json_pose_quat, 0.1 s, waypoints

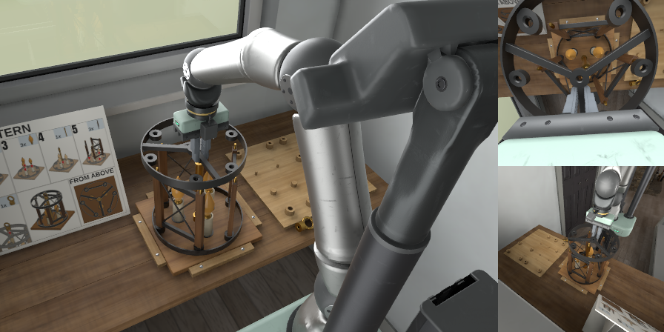R 489 56 1040, -1 1 -100, 1 -100 -1, 12. Camera -203 416 1719, 60 -44 -67, -51 -85 10
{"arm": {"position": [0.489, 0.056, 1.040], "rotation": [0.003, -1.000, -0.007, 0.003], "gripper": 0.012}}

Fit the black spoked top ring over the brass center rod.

{"arm": {"position": [0.492, 0.040, 1.026], "rotation": [0.001, -1.000, -0.006, 0.000], "gripper": 0.000}}
